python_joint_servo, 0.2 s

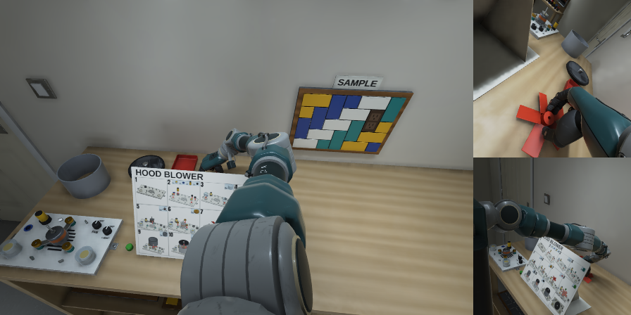R joints -23 67 0 35 142 -53 -94, 240 -709 911, 0 0 -100, 99 11 0, 32, tips 15 23 124, 24 70 125, 6 70 125, -10 41 66, -21 39 59. Torso joints 902. Base. Head -83 43. Camera 61 -91 1629, 9 -72 -68, -99 -12 0
arm.servo_j([-0.409, 1.170, 0.006, 0.613, 2.483, -0.919, -1.646])
arm.gripper.move(0.032)
arm.move_thumb(0.015, 0.023, 0.124)
arm.move_index(0.024, 0.070, 0.125)
arm.move_middle(0.006, 0.070, 0.125)
arm.move_ring(-0.010, 0.041, 0.066)
arm.move_little(-0.021, 0.039, 0.059)
torso.move(0.902)
base.move(0.000, 0.000, 0.000)
head.move(-1.449, 0.747)

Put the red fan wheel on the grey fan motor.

arm.servo_j([-0.400, 1.168, 0.003, 0.606, 2.479, -0.919, -1.648])
arm.move_thumb(0.014, 0.024, 0.124)
arm.move_little(-0.022, 0.039, 0.059)
head.move(-1.448, 0.747)
